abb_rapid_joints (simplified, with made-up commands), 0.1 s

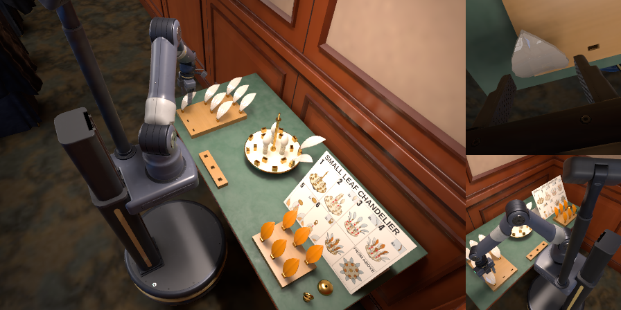R joints -54 52 80 8 54 50, 319 408 89, -14 0 -99, -1 -100 0, 67. Torso joints 559. Base. Camera -55 -752 1096, 31 55 -78, 88 -48 1
MoveAbsJ [-54.5,51.6,79.7,8.3,53.6,49.9], v10, fine, tool0;
g_MoveTo 67.1;
Set_torso [558.6];
Set_base [0.0,0.0,0.0];

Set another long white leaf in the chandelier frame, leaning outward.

MoveAbsJ [-54.7,53.9,79.9,8.4,51.1,49.9], v150, fine, tool0;
g_MoveTo 30.1;
Set_base [0.0,-0.1,0.0];
